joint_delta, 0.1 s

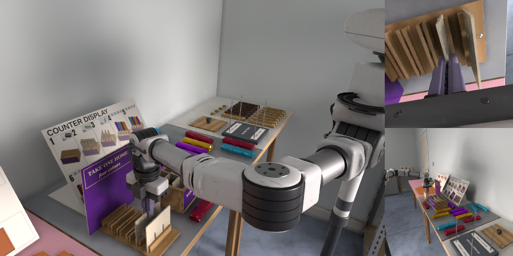R joints -47 93 97 101 88 83 67, 752 -25 92, 0 0 -100, -86 51 1, 2. Torso joints 665. Base. Camera 641 597 633, -1 -91 -40, -100 -1 3

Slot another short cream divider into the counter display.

R496523475502474521503498 B500500500
